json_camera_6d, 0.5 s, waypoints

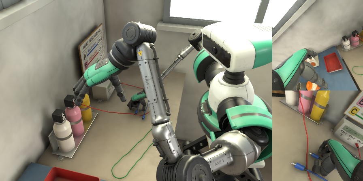R 3 125 1459, -4 90 43, -98 -12 17, 14, tips 17 26 107, 17 68 108, 6 44 74, -10 40 66, -21 39 60. L -94 20 672, 0 80 60, 100 3 -4, 96, tips 15 12 123, 21 -106 124, 4 -106 125, -13 -107 122, -28 -104 102. Base. Camera 989, 0 -80 -60
{"right": {"position": [0.003, 0.125, 1.459], "rotation": [-0.207, 0.412, -0.887, -0.978, -0.123, 0.171], "gripper": 0.014, "thumb": [0.017, 0.026, 0.107], "index": [0.017, 0.068, 0.108], "middle": [0.006, 0.044, 0.074], "ring": [-0.010, 0.040, 0.066], "little": [-0.021, 0.039, 0.060]}, "left": {"position": [-0.094, 0.020, 0.672], "rotation": [0.052, -0.603, 0.796, 0.999, 0.028, -0.045], "gripper": 0.096, "thumb": [0.015, 0.012, 0.123], "index": [0.021, -0.106, 0.124], "middle": [0.004, -0.106, 0.125], "ring": [-0.013, -0.107, 0.122], "little": [-0.028, -0.104, 0.102]}, "base": [0.000, 0.000, 0.000]}

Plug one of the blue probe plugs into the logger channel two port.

{"right": {"position": [0.002, 0.137, 1.468], "rotation": [-0.207, 0.412, -0.887, -0.977, -0.123, 0.171], "gripper": 0.014, "thumb": [0.017, 0.028, 0.106], "index": [0.017, 0.066, 0.108], "middle": [0.006, 0.044, 0.074], "ring": [-0.010, 0.040, 0.066], "little": [-0.021, 0.039, 0.060]}, "left": {"position": [-0.094, 0.020, 0.672], "rotation": [0.052, -0.603, 0.796, 0.999, 0.028, -0.045], "gripper": 0.096, "thumb": [0.015, 0.012, 0.123], "index": [0.021, -0.106, 0.124], "middle": [0.004, -0.106, 0.125], "ring": [-0.013, -0.107, 0.122], "little": [-0.028, -0.104, 0.102]}, "base": [0.000, 0.000, 0.000]}
